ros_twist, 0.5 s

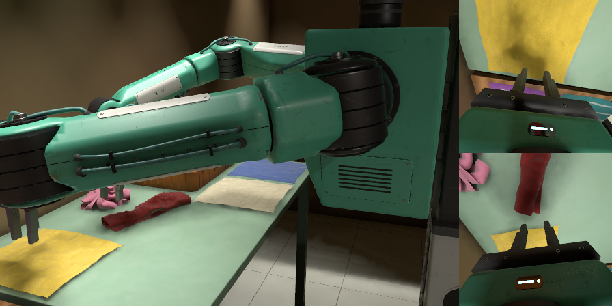R 674 -18 102, 1 0 -100, -100 -1 -1, 36. L 709 229 91, 2 0 -100, -100 -1 -2, 35. Base. Camera -12 852 489, 37 -89 -26, -92 -38 -1

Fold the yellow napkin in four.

right_twist: {linear: {x: 0.089, y: 0.153, z: -0.072}, angular: {x: 0.00, y: 0.03, z: 0.00}}
right_gripper: {position: 0.036}
left_twist: {linear: {x: 0.031, y: 0.044, z: -0.061}, angular: {x: -0.01, y: 0.03, z: 0.00}}
left_gripper: {position: 0.035}
cmd_vel: {linear: {x: 0.000, y: 0.000}, angular: {z: 0.000}}
